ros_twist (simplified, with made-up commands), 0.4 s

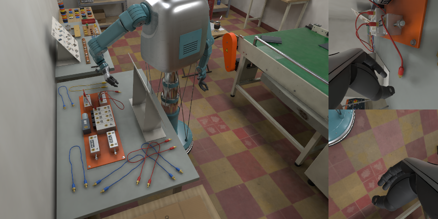R -21 -416 604, -68 -22 -70, 73 -11 -67, 25, tips 15 27 124, 21 67 125, 4 67 126. L 205 342 859, -46 -52 -72, 81 -58 -10, 14, tips 15 -27 125, 15 -67 125, 6 -43 74. Base. Camera -1031 904 1795, 58 -47 -67, -62 -78 2

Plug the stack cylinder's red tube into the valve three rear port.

right_twist: {linear: {x: 0.000, y: 0.000, z: 0.000}, angular: {x: 0.00, y: 0.00, z: 0.00}}
right_gripper: {position: 0.025}
right_thumb: {thumb_x: 0.000, thumb_y: 0.000, thumb_z: 0.000}
right_index: {index_x: 0.000, index_y: 0.000, index_z: 0.000}
right_middle: {middle_x: 0.000, middle_y: 0.000, middle_z: 0.000}
left_twist: {linear: {x: -0.029, y: 0.047, z: -0.019}, angular: {x: -0.05, y: 0.04, z: -0.24}}
left_gripper: {position: 0.014}
left_thumb: {thumb_x: 0.000, thumb_y: 0.000, thumb_z: 0.000}
left_index: {index_x: 0.000, index_y: 0.000, index_z: 0.000}
left_middle: {middle_x: 0.000, middle_y: 0.000, middle_z: 0.000}
cmd_vel: {linear: {x: 0.000, y: 0.000}, angular: {z: 0.000}}
